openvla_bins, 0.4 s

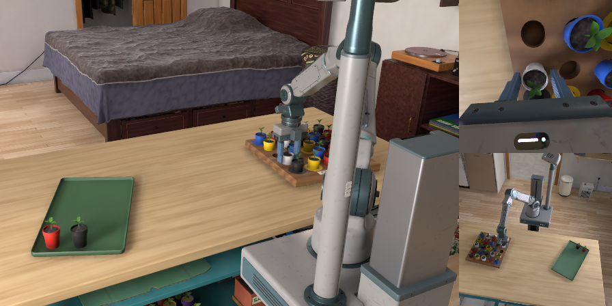R 199 15 1808, -3 92 39, 89 -15 44, 53. Base. Camera 779, 3 -92 -40

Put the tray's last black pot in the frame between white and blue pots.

126 87 106 128 128 128 122 128 128 128
